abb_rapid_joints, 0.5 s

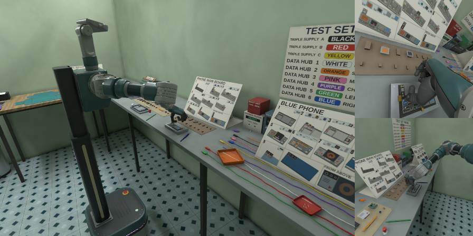R joints 88 59 -113 127 -146 80 -68, 481 -211 31, 6 2 -100, 86 -51 4, 17, tips 17 24 106, 17 69 108, 6 43 75, -10 40 66, -22 39 59. Torso joints 693. Base. Camera -192 -1189 565, 51 76 -39, 82 -58 -5
MoveAbsJ [87.9,59.3,-112.6,126.5,-145.9,80.3,-68.0], vmax, fine, tool0;
g_MoveTo 16.9;
Set_thumb [17.4,24.3,106.3];
Set_index [17.2,69.2,107.7];
Set_middle [6.1,43.3,74.5];
Set_ring [-10.0,40.4,66.2];
Set_little [-21.5,39.2,59.4];
Set_torso [693.3];
Set_base [0.0,0.0,0.0];

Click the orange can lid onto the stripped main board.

MoveAbsJ [84.8,45.2,-106.0,114.6,-135.0,95.3,-50.3], vmax, fine, tool0;
Set_thumb [17.4,23.8,107.1];
Set_index [17.3,68.7,107.6];
Set_middle [6.1,43.3,74.7];
Set_ring [-10.0,40.5,66.4];
Set_little [-20.6,39.3,59.4];
Set_base [0.0,-0.1,0.0];
